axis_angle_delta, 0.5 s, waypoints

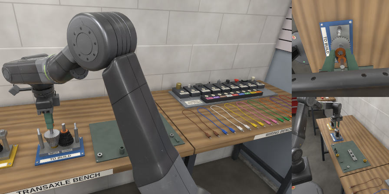R 551 295 126, 0 0 -100, 100 -3 0, 24. Base. Camera -138 215 564, 82 -36 -45, -38 -92 6

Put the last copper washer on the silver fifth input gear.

position: 0.0 0.0 -1.8; gripper: 0.0
base: 0.0 0.0 0.0
